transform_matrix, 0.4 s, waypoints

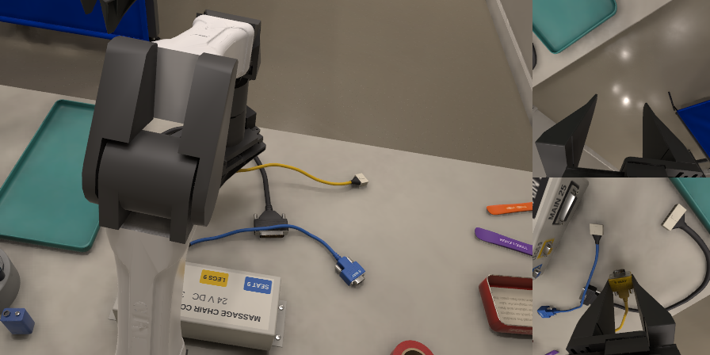R 312 -100 68, 0 -2 -100, 2 100 -2, 32. L 399 295 128, 8 0 -100, 4 100 0, 75. Camera 29 -432 628, 51 39 -77, 70 -71 11
right matrix: -1.000 0.016 -0.004 0.312 0.016 1.000 -0.019 -0.100 0.004 -0.019 -1.000 0.068; gripper: 0.032
left matrix: -0.996 0.036 0.077 0.399 0.036 0.999 -0.003 0.295 -0.077 -0.001 -0.997 0.128; gripper: 0.075

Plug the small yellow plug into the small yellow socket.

right matrix: -0.920 -0.391 -0.010 0.291 -0.391 0.920 -0.021 -0.152 0.018 -0.016 -1.000 0.060; gripper: 0.023
left matrix: -0.996 0.037 0.077 0.399 0.037 0.999 -0.003 0.295 -0.077 -0.001 -0.997 0.128
